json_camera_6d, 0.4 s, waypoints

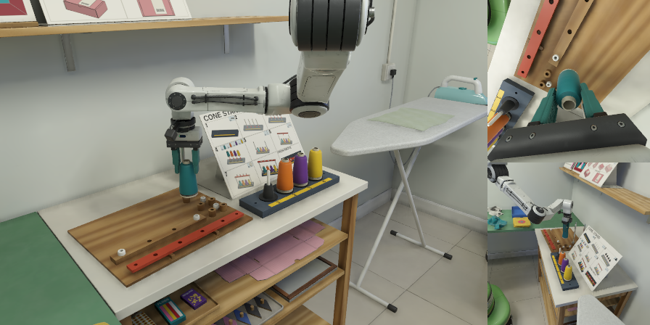R -167 17 1129, 2 92 38, -100 -1 6, 45. Base. Camera 1396, -2 -93 -38
{"arm": {"position": [-0.167, 0.017, 1.129], "rotation": [-0.059, 0.380, -0.923, -0.998, -0.008, 0.060], "gripper": 0.045}, "base": [0.000, 0.000, 0.000]}

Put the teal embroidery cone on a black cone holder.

{"arm": {"position": [-0.034, -0.050, 1.154], "rotation": [-0.059, 0.376, -0.925, -0.998, -0.001, 0.063], "gripper": 0.041}, "base": [0.000, 0.000, 0.000]}
